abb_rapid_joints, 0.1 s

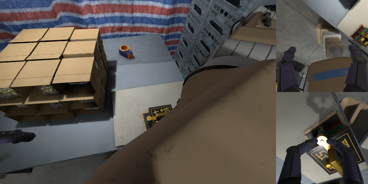R joints -11 89 -66 130 -17 -40 -5, 59 -422 143, 0 0 -100, -26 97 0, 19, tips 0 -18 146, 0 18 146. L joints 133 18 -84 120 -84 45 -73, 254 127 548, 0 0 -100, 0 -100 0, 126, tips 0 75 146, 0 -74 147. Torso joints 667. Base. Head -48 56. Camera 61 -56 774, 37 -41 -83, -74 -67 0
T_ROB_R: MoveAbsJ [-11.3,89.0,-65.6,129.9,-16.8,-40.0,-4.6], vmax, fine, tool0;
T_ROB_R: g_MoveTo 19.5;
T_ROB_R: Set_thumb [0.0,-18.1,145.8];
T_ROB_R: Set_index [0.0,18.0,146.2];
T_ROB_L: MoveAbsJ [133.4,18.1,-83.9,120.0,-83.8,45.1,-73.1], vmax, fine, tool0;
T_ROB_L: g_MoveTo 126.1;
T_ROB_L: Set_thumb [0.0,74.6,146.0];
T_ROB_L: Set_index [0.0,-74.0,146.6];
Set_torso [667.0];
Set_base [0.0,0.0,0.0];
Set_head [-48.1,56.0];

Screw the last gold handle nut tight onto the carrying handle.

T_ROB_R: MoveAbsJ [-11.3,89.1,-65.6,130.0,-17.0,-40.0,-2.0], vmax, fine, tool0;
T_ROB_R: g_MoveTo 4.7;
T_ROB_R: Set_thumb [0.0,6.9,133.8];
T_ROB_R: Set_index [0.0,-16.3,128.1];
